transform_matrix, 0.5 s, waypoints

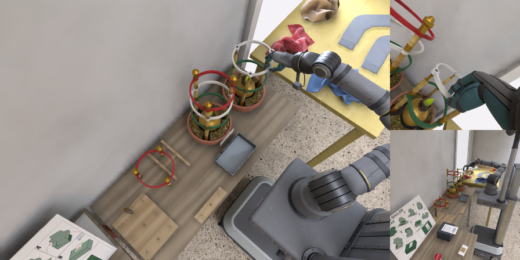R 447 -258 296, 29 -2 -96, 96 -3 29, 3, tips 13 32 104, 21 47 106, 5 48 105. Base. Camera 255 350 1106, 27 -28 -92, -75 -66 -2
matrix: 0.031 0.956 0.292 0.447 0.999 -0.027 -0.020 -0.258 -0.011 0.293 -0.956 0.296; gripper: 0.003; thumb: 0.013 0.032 0.104; index: 0.021 0.047 0.106; middle: 0.005 0.048 0.105
base: 0.000 0.000 0.000

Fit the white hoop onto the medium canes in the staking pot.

matrix: 0.020 0.945 0.327 0.446 0.999 -0.028 0.019 -0.259 0.027 0.327 -0.945 0.290; gripper: 0.000; thumb: 0.014 0.040 0.101; index: 0.019 0.041 0.104; middle: 0.005 0.043 0.103
